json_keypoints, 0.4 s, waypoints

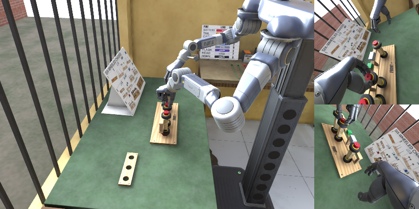R 442 -251 123, 0 0 -100, 82 58 0, 60, tips 15 9 124, 24 84 125, 6 84 126, -10 41 66, -21 39 59. L 463 48 150, 2 0 -100, -60 80 -1, 19, tips 15 -30 124, 24 -65 125, 6 -63 124, -10 -41 58, -21 -40 53. Base. Camera 423 1048 776, 8 -84 -53, -99 -10 1
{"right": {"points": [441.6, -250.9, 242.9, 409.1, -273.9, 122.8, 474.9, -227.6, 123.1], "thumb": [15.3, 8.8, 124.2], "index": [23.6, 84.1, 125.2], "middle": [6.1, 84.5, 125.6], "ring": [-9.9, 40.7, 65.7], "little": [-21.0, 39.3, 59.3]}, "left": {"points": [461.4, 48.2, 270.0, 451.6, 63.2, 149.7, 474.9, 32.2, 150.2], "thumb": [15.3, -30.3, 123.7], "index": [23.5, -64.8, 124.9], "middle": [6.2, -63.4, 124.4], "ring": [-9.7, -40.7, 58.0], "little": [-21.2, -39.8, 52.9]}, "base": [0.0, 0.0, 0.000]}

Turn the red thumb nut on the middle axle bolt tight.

{"right": {"points": [441.3, -250.8, 243.1, 408.8, -274.0, 123.0, 474.7, -227.6, 123.2], "thumb": [15.5, 9.0, 124.2], "index": [23.5, 84.0, 125.1], "middle": [6.1, 84.4, 125.6], "ring": [-9.9, 40.8, 65.9], "little": [-21.4, 39.3, 58.6]}, "left": {"points": [465.3, 50.9, 269.4, 465.2, 60.2, 149.1, 464.7, 36.2, 149.7], "thumb": [15.5, -41.6, 120.7], "index": [22.6, -58.9, 123.0], "middle": [6.1, -58.5, 122.7], "ring": [-9.7, -41.7, 56.0], "little": [-21.2, -40.8, 51.9]}, "base": [-0.1, 0.1, 0.000]}
